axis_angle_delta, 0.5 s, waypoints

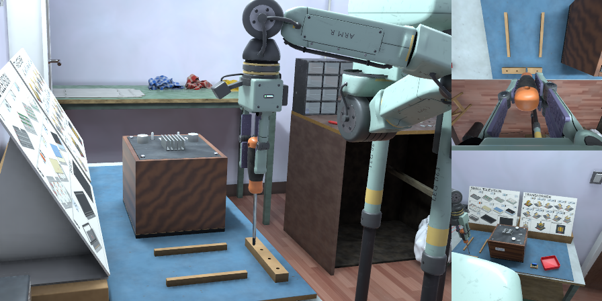R 571 232 198, 0 1 -100, 4 -100 -1, 30. Base. Camera 869 1120 441, -25 -94 -24, -97 25 4

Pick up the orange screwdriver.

position: -1.4 -0.1 -1.8; rotation: -0.33 0.93 -0.13 0.3; gripper: 0.0
base: 0.0 0.0 0.0
